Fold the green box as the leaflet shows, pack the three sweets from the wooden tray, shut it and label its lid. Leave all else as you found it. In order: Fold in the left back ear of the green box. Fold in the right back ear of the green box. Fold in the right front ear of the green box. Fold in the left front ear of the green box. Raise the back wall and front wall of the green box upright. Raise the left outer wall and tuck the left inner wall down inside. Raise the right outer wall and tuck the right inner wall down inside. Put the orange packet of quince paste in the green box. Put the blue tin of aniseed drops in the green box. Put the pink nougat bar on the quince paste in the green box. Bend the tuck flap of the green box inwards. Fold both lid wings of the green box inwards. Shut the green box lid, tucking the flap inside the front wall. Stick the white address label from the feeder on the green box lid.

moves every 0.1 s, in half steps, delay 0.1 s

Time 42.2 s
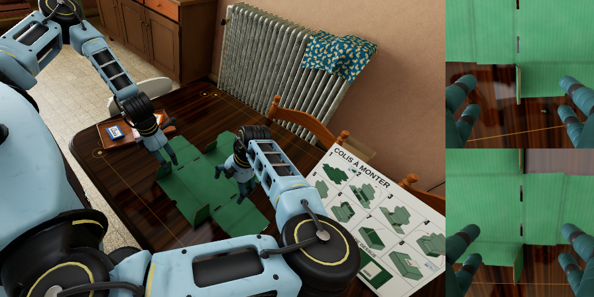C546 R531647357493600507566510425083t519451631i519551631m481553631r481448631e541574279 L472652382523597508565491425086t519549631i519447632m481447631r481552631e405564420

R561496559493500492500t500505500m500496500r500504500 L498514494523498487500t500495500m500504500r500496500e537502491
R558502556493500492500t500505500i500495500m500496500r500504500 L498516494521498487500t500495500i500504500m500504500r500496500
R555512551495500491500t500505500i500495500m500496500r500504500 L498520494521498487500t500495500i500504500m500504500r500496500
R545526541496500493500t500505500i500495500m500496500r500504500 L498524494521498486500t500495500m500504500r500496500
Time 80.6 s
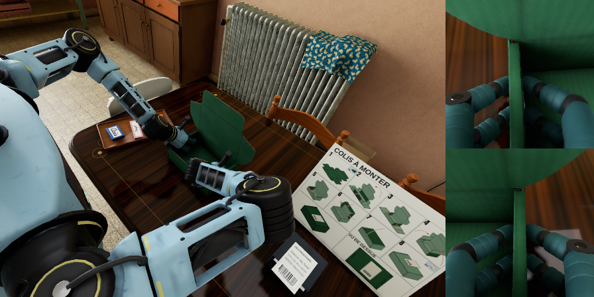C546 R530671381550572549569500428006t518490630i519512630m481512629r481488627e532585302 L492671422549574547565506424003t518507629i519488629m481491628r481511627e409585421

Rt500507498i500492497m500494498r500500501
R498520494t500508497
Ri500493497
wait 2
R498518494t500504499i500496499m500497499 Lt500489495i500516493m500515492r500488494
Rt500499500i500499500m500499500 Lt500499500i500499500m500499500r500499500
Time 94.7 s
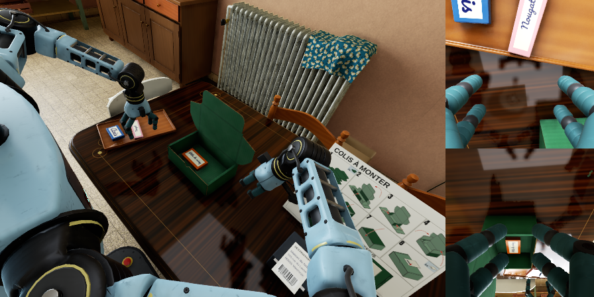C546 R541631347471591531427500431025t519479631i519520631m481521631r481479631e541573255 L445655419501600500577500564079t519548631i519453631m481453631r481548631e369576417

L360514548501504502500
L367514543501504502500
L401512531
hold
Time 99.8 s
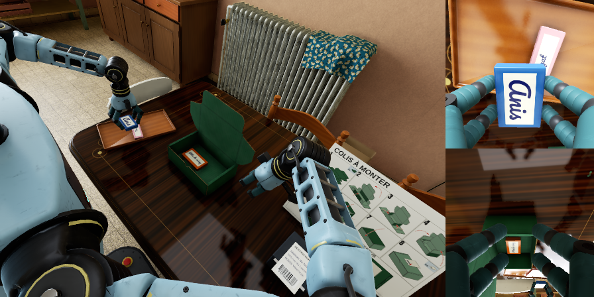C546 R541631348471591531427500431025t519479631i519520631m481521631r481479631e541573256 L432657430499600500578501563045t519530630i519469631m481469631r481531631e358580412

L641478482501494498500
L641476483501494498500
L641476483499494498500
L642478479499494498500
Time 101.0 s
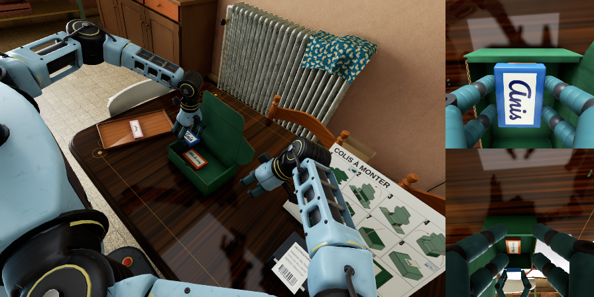C546 R541631347471591531427500431025t519479631i519520631m481521631r481479631e541573255 L493650407499600500573500568045t519530630i519469631m481469631r481531631e417577418

L598500394e609510437
L595506399
L576536419
L554570442
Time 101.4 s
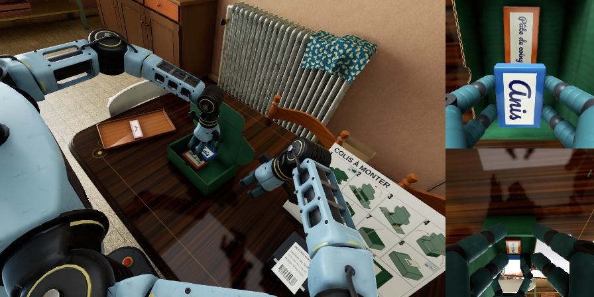C546 R541631347471591531427500431025t519479631i519520631m481521631r481479631e541573255 L509651391499600500573500568045t519530630i519469631m481469631r481531631e435578409

L528600469
L511612486
L501600498
L496576501
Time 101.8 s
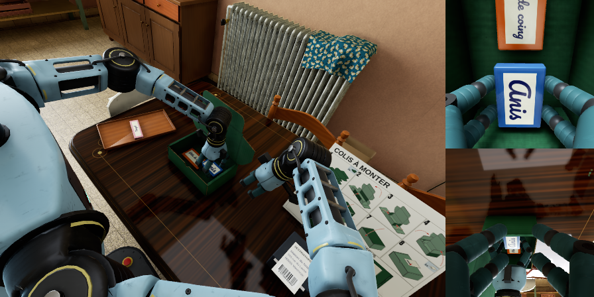C546 R541631347471591531427500431025t519479631i519520631m481521631r481479631e541573255 L515666385499600500573501568045t519530630i519469631m481469631r481531631e443585401

L496546501
hold
L496508501
L496502501
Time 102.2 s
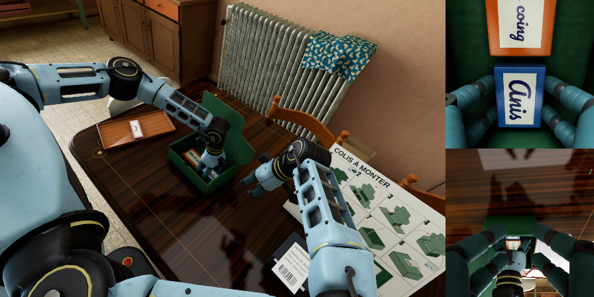C546 R541631347471591531427500431025t519479631i519520631m481521631r481479631e541573255 L515674385500600500573500568045t519530630i519469631m481469631r481531631e444591399

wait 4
L496498501
hold
L497498503
L496498501
L496498501
hold
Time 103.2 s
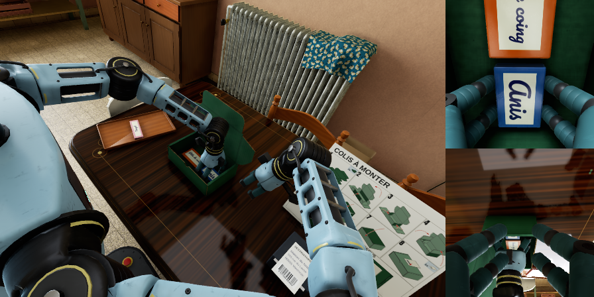C546 R541631347471591531427500431025t519479631i519520631m481521631r481479631e541573255 L514674386500600500573500568045t519530630i519469631m481469631r481531631e444591399

hold
Lt500496500i500507499m500507499r500493499
L498496501t500499500i500499500m500499500r500499500
L498494501t500502500i500498500m500498500r500502500
L496486499t500504500i500496500m500496500r500504500
L493452496t500509500i500492500m500492500r500509500
L490414495t500508500i500492500m500492500
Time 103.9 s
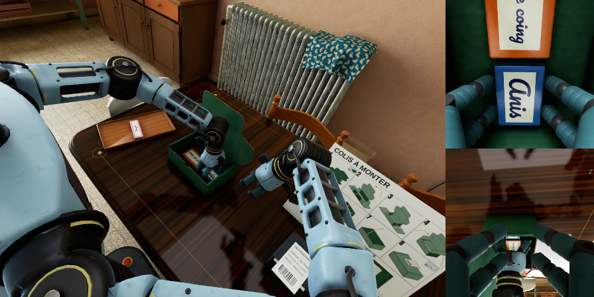C546 R541631347471591531427500431025t519479631i519520631m481521631r481479631e541573255 L514673386500600500573500568052t519534631i519466631m481466631r481534631e444591400

L486382494
L475376499i500498500
L447400520500504500500m500499500
L417434545499508502500
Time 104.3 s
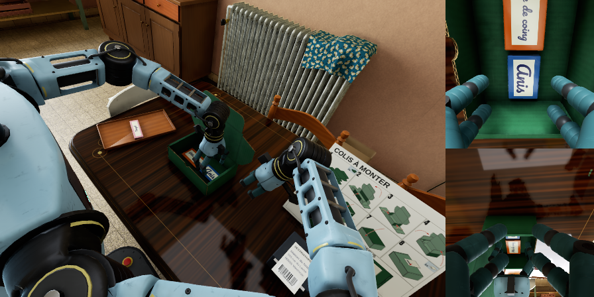C546 R541631347471590531427500431025t519479631i519520631m481521631r481479631e541573255 L513658385501600500573499568065t519540631i519460631m481459631r481540631e441582404

L391470568499512502500
L378494580499514502500
L371508586498514501500e378486559
L371512586498514501500e377494549
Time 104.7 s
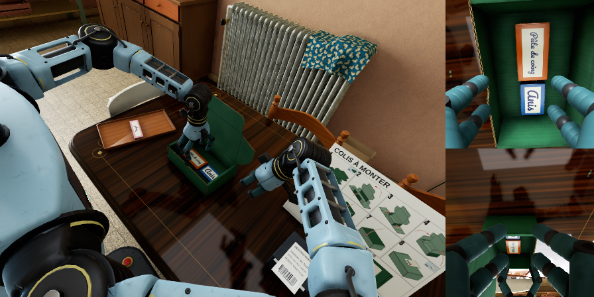C546 R541631347471590531427500431025t519479631i519520631m481521631r481479631e541573255 L499651393501600500577499564065t519541631i519460631m481459631r481540631e427577414

L371514586499514502500e374498539
L369516587501516502500e369500528
L369516587501516502500
L371516586501514502500
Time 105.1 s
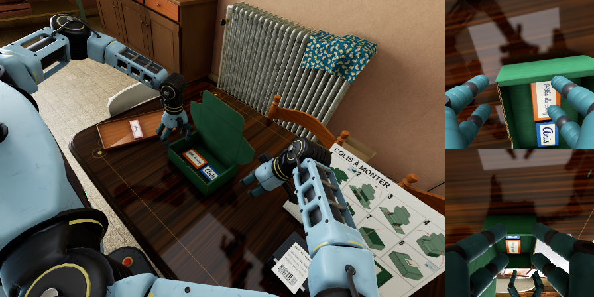C546 R541631347471590531427500431025t519479631i519520631m481521631r481479631e541572255 L479653407501600500582499558065t519541631i519460631m481459631r481540631e406576421

L371514586501514502500
L371516586501514502500
L371516586501514502500
L373516585501514502500
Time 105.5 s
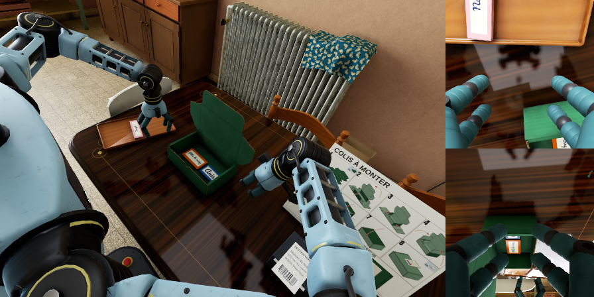C546 R541631347471591531427500431025t519479631i519520631m481521631r481479631e541573255 L459655421501600500586499551065t519541631i519460631m481459631r481540631e385577422

L372516583501514502500
L379514579501514502500
L411510558
hold
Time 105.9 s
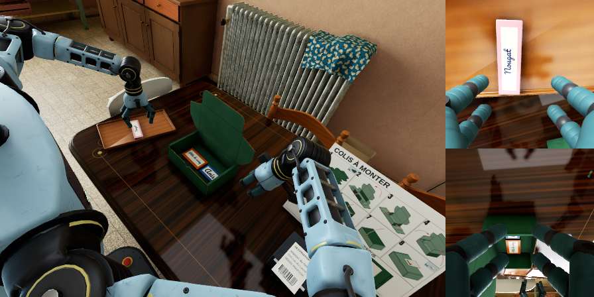C546 R541631347471591531427500431025t519479631i519520631m481521631r481479631e541573255 L439658435501600500590500544065t519541631i519460631m481459631r481540631e368579417

L479502513
hold
hold
hold
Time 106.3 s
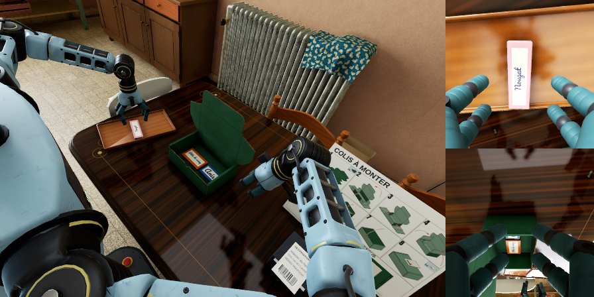C546 R541631347471591531427500431025t519479631i519520631m481521631r481479631e541573256 L433659439500600500591500542065t519541631i519460631m481459631r481540631e364580415

hold
hold
L501498498
L503498497
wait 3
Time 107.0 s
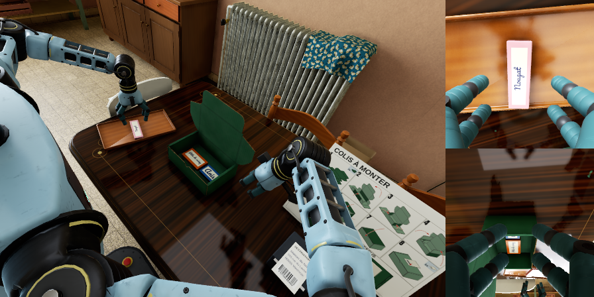C546 R541631347471591531427500431025t519479631i519520631m481521631r481479631e541573256 L433659439500600500591500542065t519541631i519460631m481459631r481540631e364580415

L501528496t500494500i500505500m500505500r500495500
L501554496499502498500e520502511
L501568496t500495500i500505500m500505500r500495500
L501564498i500503500m500504500r500496500
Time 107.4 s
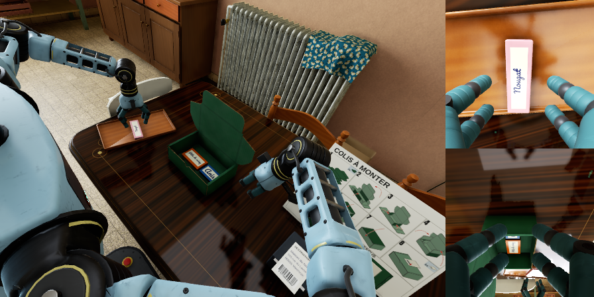C546 R541631347471591531427501431025t519479631i519520631m481521631r481479631e541573256 L433663438500600500591500542056t519536631i519463631m481463631r481537631e365580416

L499556496t500494499i500509499m500509499r500491499
L499546496t500498500i500503500m500503500r500497500
L499532498t500501500i500499500m500499500r500501500
L499516498
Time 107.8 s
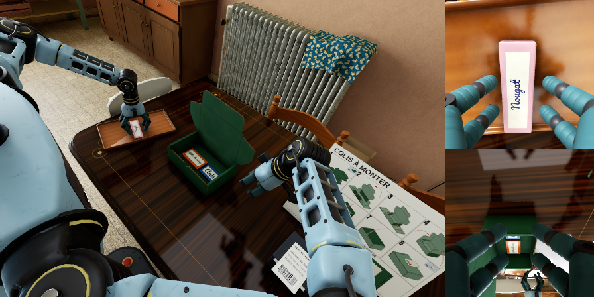C546 R541631347471591531427500431025t519479631i519520631m481521631r481479631e541573256 L434672438500600500591500541047t519532630i519469631m481468631r481531631e368581417

Li500498500m500498500
hold
hold
Lt500495500i500505500m500505500r500495500
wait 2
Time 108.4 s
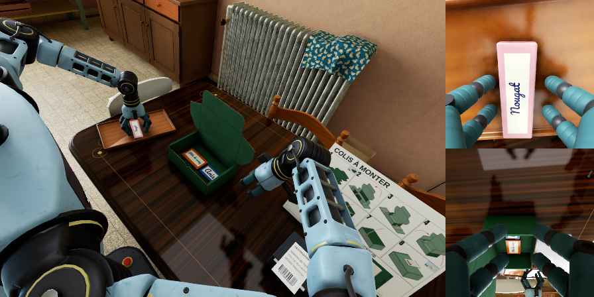C546 R541631347471591531427500431025t519479631i519520631m481521631r481479631e541573256 L434674438500600500591500541051t519534631i519467631m481466631r481534631e369582417

Lt500496500i500505500m500505500r500496500
Lt500496500i500505500m500505500r500496500
Lt500496500m500505500r500496500
Lt500496500i500505500m500505500r500496500
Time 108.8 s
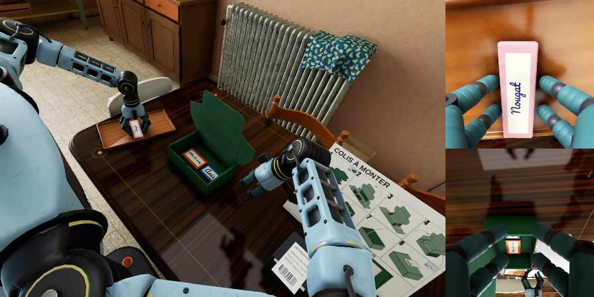C546 R541631347471591531427500431025t519479631i519520631m481521631r481479631e541573256 L433674438500600500591500542040t519527631i519471631m481472631r481528631e369582417

Lt500496500i500505500m500505500r500496500
Lt500496500m500501500r500496500
Lt500501500i500501500r500499500
Lt500498500i500506499m500507499r500495499
Lt500494498i500512497m500512497r500490497
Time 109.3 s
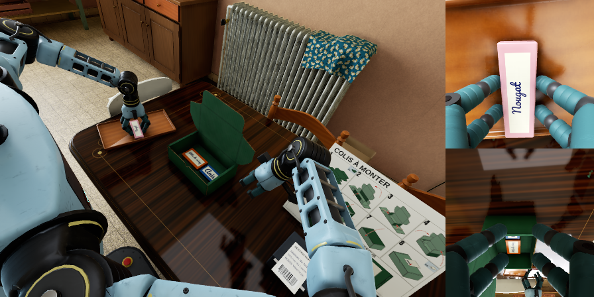C546 R541631347471591531427500431025t519479631i519520631m481521631r481479631e541573256 L433674438500600500591500542034t519523631i519473631m481474631r481524631e369582417

Lt500492498i500514496m500515496r500487496
hold
Li500512497m500513496
hold
L498490499
L498472499
L500444500
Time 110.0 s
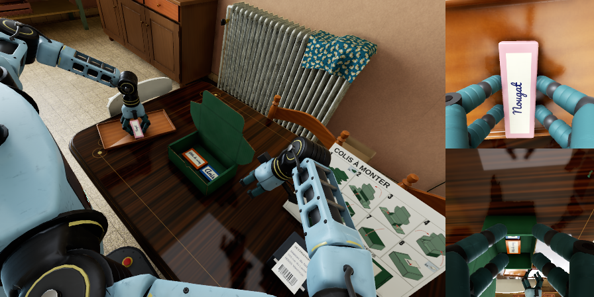C546 R541631347471591531427500431025t519479631i519520631m481521631r481479631e541573256 L433674438500600500591500542031t519523630i519476631m481477631r481523631e369582417

L500414500
L499414498
L499438498
hold
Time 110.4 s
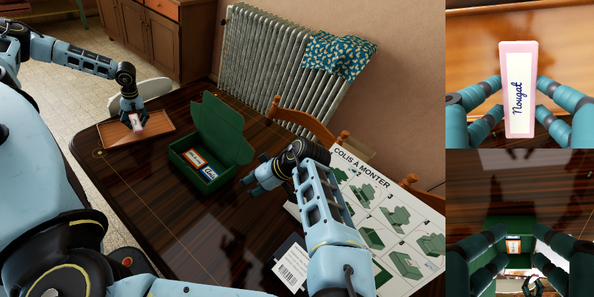C546 R541631347471591531427500431025t519479631i519520631m481521631r481479631e541573256 L434663438501600500591499542030t519523630i519476631m481477631r481523631e365580416

hold
L499496498
hold
hold
